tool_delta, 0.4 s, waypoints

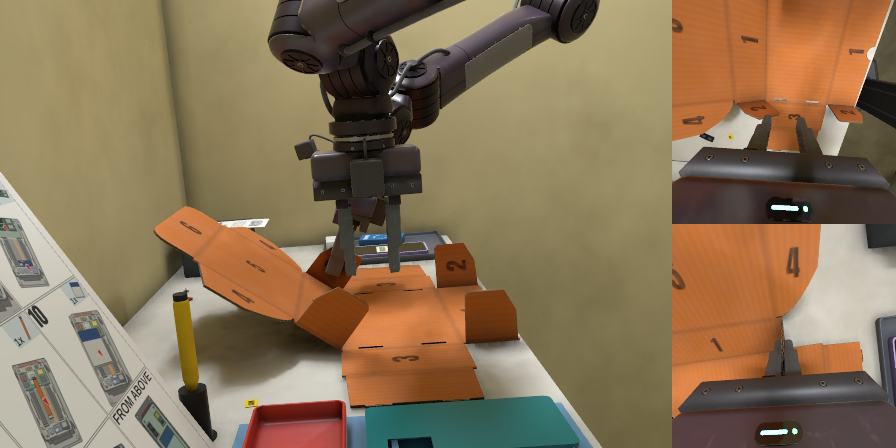R -20 230 891, -37 93 9, 6 -7 100, 2. L 25 174 681, 0 100 0, 100 0 -1, 35. Base. Camera 278, -2 19 98, 100 8 0

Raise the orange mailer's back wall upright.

R483499495492546509498 L500499501 B500500500
